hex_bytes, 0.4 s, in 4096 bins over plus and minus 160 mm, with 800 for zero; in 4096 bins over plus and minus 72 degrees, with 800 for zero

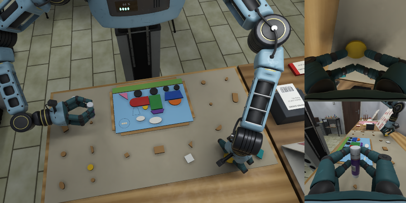R -247 692 378, 93 17 32, 33 -1 -94, 16, tips 19 -16 131, 19 17 130, -19 17 131, -19 -16 130. L 289 796 231, 16 98 11, -53 -1 85, 31, tips 19 25 109, 19 -22 109, -19 -6 108, -19 6 108. Base. Camera 805, -2 86 50, 100 2 0

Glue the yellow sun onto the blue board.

800800800800800800FCC8008008008008008008008008008008008008879136758007FF7F8DBE800800800800800800800800800800800800800800800
